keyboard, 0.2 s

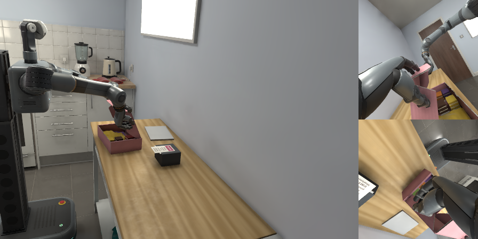R -222 498 1320, 56 50 66, -61 79 -8, 4, tips 16 36 124, 24 57 125, 6 57 125, -13 57 121. L -371 459 1566, 19 70 -69, -41 69 59, 82, tips 16 0 125, 28 -97 125, 6 -99 124, -17 -94 121. Base. Camera 1478, 3 32 95, 100 -9 0

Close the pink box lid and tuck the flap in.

R> a7 f2 w4 x1 L> a1 s4 q1 x1 thumb 0 2 -1
